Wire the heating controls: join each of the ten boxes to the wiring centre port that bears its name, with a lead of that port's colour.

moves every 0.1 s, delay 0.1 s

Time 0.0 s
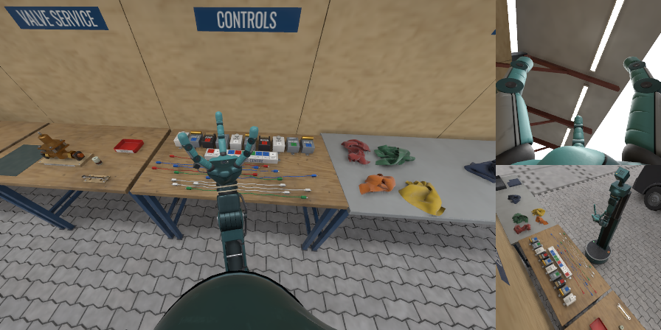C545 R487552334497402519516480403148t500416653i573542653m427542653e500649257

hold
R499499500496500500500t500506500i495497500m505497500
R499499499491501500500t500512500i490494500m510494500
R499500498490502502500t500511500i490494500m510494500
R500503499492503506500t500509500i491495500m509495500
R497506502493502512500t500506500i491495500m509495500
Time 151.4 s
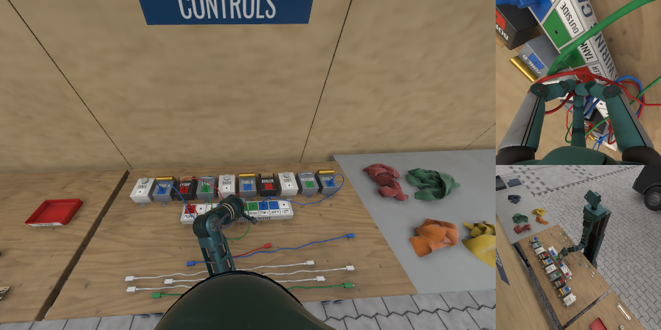C545 R487657345497582557415528454005t500487652i502501646m487508652e498649253

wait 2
R500504500500498499500
R500508501501496498500
R499510502501497498500
R497508503
R496506504
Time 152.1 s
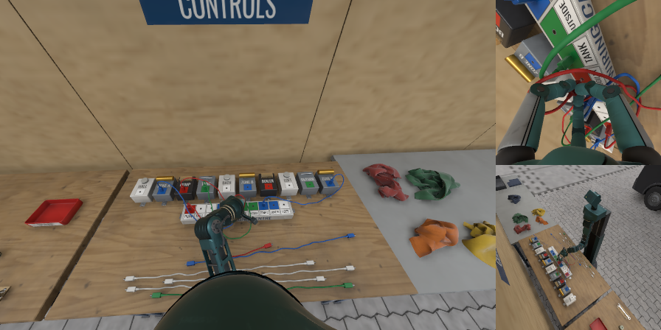C545 R487660345496582557418530452005t500487652i502501646m487508652e499650251

R496505505
R497504505
R497503504
R498503502
R499504501
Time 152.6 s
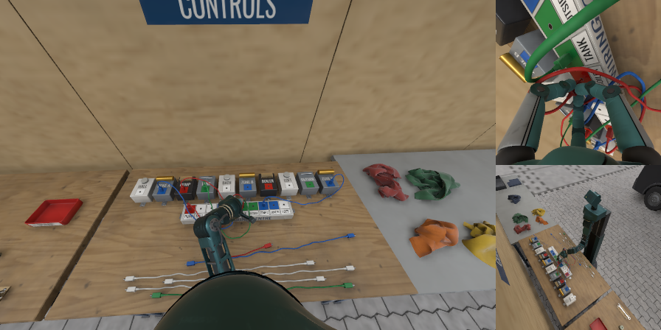C545 R485662347496582558418530452005t500487652i502501646m487508652e498650252

R500505500
R500506500t500515492i493496496m520489488
Rt500517491i491495494m522487486
Rt500519490i489494493m524486484
R500504501t500519489
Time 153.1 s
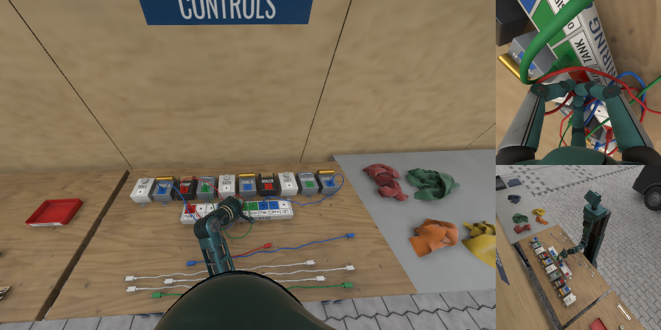C545 R485663348496581558418530452004t500487652i502501646m487508652e498650252

hold
Rt500522487i486492489m528484480
R500504501495500499500t500527482i480489483m533481473
R500505501491500499500t500528482i480488482m534480472
R500506501490500499500
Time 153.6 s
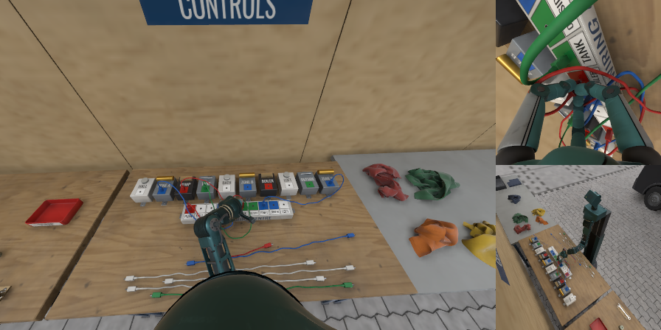C545 R485663348497583555418529451003t500487652i502501646m487507652e498650253

R500507501491500499500
R500509500
R500510500496500500500
R500511500
R500510500
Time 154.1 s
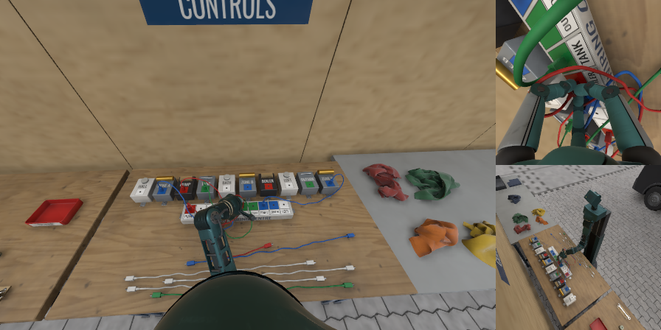C545 R485664348497588548418525449003t500487652i501501645m487507652e496649257

hold
R500510500
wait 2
R500506500499500500500
R500503500t500527482i481489483
R500501500t500520488i488493491m526485481
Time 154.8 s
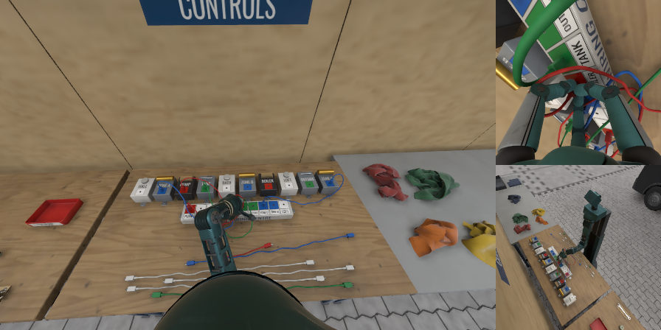C545 R485664348496587549418525449003t500487652i501501645m487507652e496649257

R500500500t500504496i504502501m509495494
R500499500t500493500i516509506m496502500
R500498500t500491501i519511508m494503501
R500496500t500492501i516509506m493504501
R500494500t500494501i507504502
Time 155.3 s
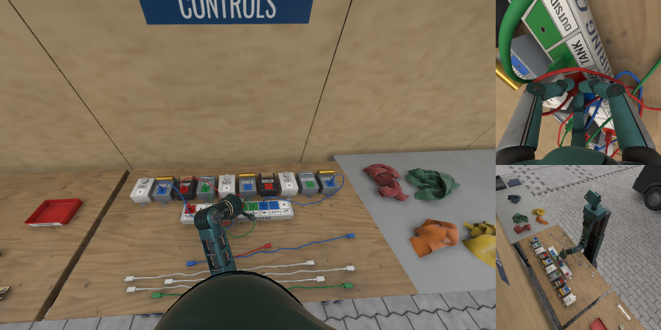C545 R485664347496588548418524449017t500482652i512507650m485509652e496649257

R500490498m496502500
R500484496
R500477494
R501471493
R501467492t500501500m501499500
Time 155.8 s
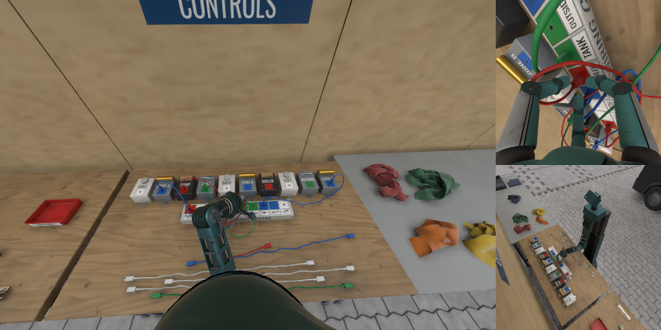C545 R485657346497588548418525449030t500476653i519511652m479512652e495648259

R501468492500500500500t500502500m502499500
R500479495
R500492498t500502500
Rt500501500
hold
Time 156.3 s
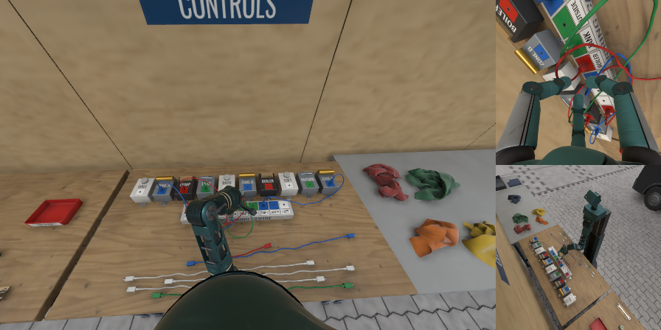C545 R486645343496588548418525449028t500478653i519511652m481511652e492647265

B499500500
B491500500
B477500500
B466500501
B467500502
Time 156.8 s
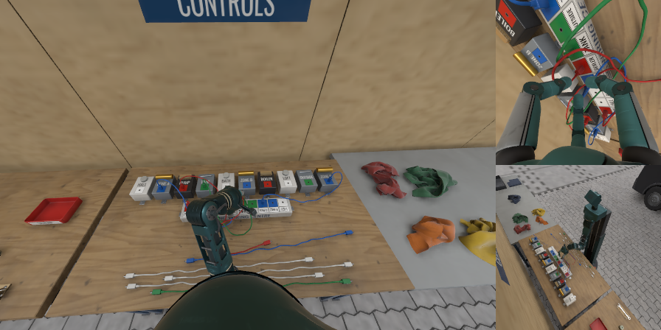C545 R486646342497588547418524449027t500479653i519511652m481511652e492647264

B480500503
hold
hold
hold
hold
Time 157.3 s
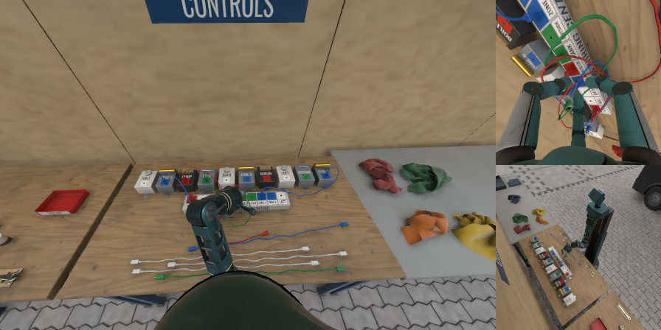C545 R486645343496588548418525449027t500479653i519511652m481511652e492647265

hold
hold
hold
hold
hold
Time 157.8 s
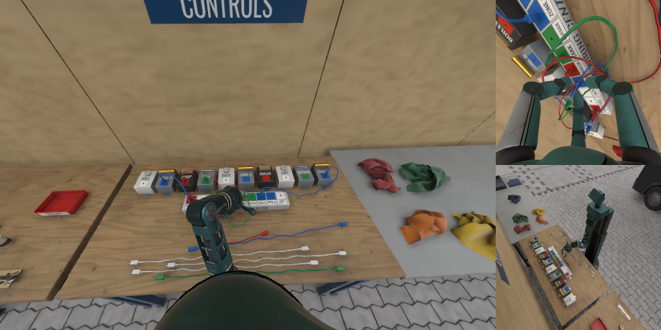C545 R486645343497588548418525449027t500479653i519511652m481511652e492647265

hold
R504489494503504503500
R507480491506509507500
R508479490511517512500
R507486492514523517500
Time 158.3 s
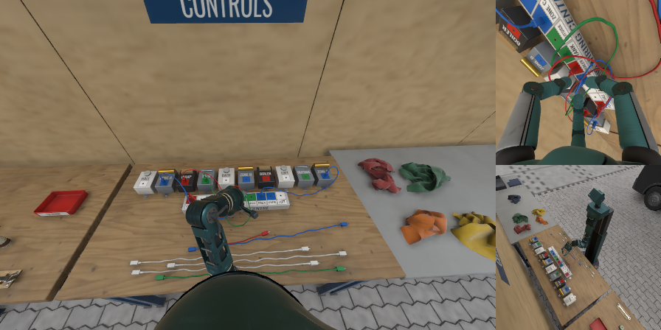C545 R487640341495585553412522457027t500479653i519511652m481511652e492647265

R507492493515525520500
R507496495515525521500
R508499498515525522500
R508502501515524523500
R509505502515523524500
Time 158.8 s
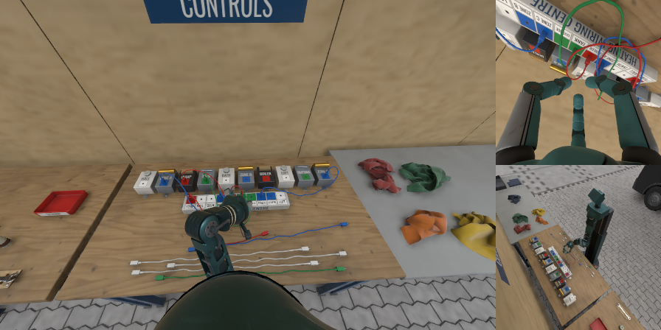C545 R491637339496566575400492501027t500479653i519511652m481511652e494648259

R510507502515521525500
R510508501514521527500
R510508499514520528500
R509508498512520528500
R507508497511521528500
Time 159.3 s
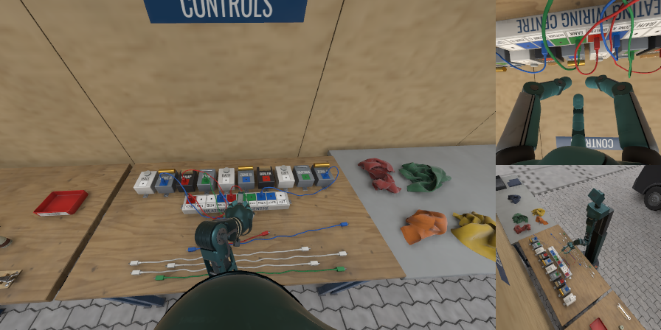C545 R496640340502544590421446528027t500479653i519511652m481511652e499650249

R506508496510521528500
R505508495510521528500
R505507494509522528500
R504506493508523528500
R503506493507524527500
